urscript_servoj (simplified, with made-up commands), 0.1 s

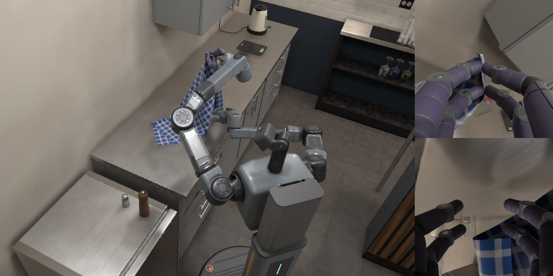R joints 71 38 -89 102 14 -68 -4, 817 -87 969, 84 -7 -53, 8 100 0, 62, tips 22 -41 176, 22 40 176, -22 40 176, -22 -40 176. L joints 114 17 -84 77 -147 83 29, 831 4 1393, 95 26 -17, 30 -61 73, 0, tips 21 5 174, 22 -9 178, -22 -8 177, -22 10 177. Torso joints 608. Camera -801 678 2449, 67 -28 -69, -33 -94 7
right: servoj([1.2371, 0.6622, -1.5616, 1.7718, 0.2488, -1.1946, -0.0762])
right: rq_move(151)
right: set_thumb([0.022, -0.041, 0.176])
right: set_index([0.022, 0.040, 0.176])
right: set_middle([-0.022, 0.040, 0.176])
right: set_ring([-0.022, -0.040, 0.176])
left: servoj([1.9958, 0.3036, -1.4617, 1.3473, -2.5616, 1.4492, 0.5017])
left: rq_move(255)
left: set_thumb([0.021, 0.005, 0.174])
left: set_index([0.022, -0.009, 0.178])
left: set_middle([-0.022, -0.008, 0.177])
left: set_ring([-0.022, 0.010, 0.177])
set_torso([0.608])

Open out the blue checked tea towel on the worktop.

right: servoj([1.2206, 0.6518, -1.5677, 1.7541, 0.2277, -1.1915, -0.0590])
right: set_index([0.022, 0.041, 0.176])
right: set_middle([-0.022, 0.041, 0.176])
left: servoj([1.9963, 0.3041, -1.4615, 1.3493, -2.5622, 1.4498, 0.5031])
left: set_thumb([0.022, -0.021, 0.159])
left: set_index([0.022, 0.035, 0.148])
left: set_middle([-0.022, 0.037, 0.148])
left: set_ring([-0.022, -0.035, 0.148])
